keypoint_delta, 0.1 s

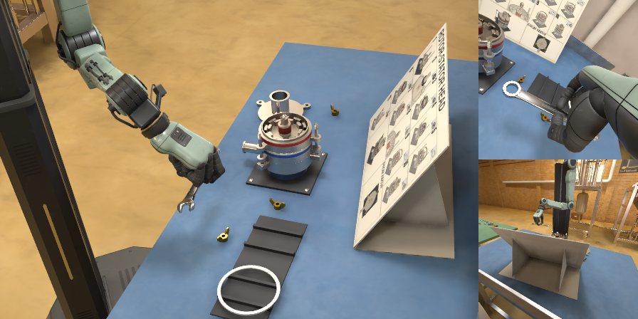R -178 955 1144, 2 100 7, 91 1 -42, 3, tips 22 39 129, 24 69 131, 8 54 76, -14 52 67. Base. Camera 1110, -6 62 78, 100 9 0

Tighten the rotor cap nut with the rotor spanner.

R475527466501500492493500496t501505497i500495498m500500501r500500500 B500500500
